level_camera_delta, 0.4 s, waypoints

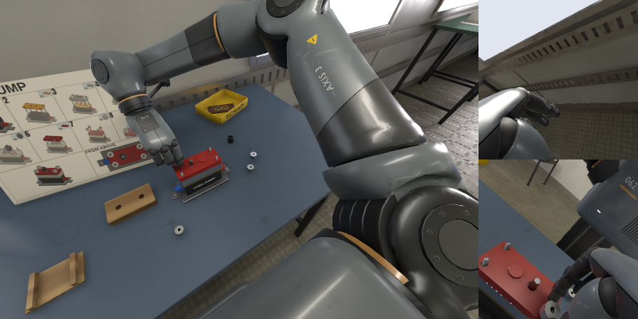R -171 345 307, 1 100 1, 61 0 -79, 7, tips 16 30 123, 25 62 125, 6 45 63, -14 43 56. L -620 274 -150, -1 100 0, 97 1 -23, 96, tips 17 13 122, 29 -106 123, 6 -107 125, -18 -107 121. Base. Camera 1285, 0 74 67, 100 0 0

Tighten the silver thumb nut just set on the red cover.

R499500505499607501493t504510497i499487495m500500500r500500500 L500500501500500500500 B500500500
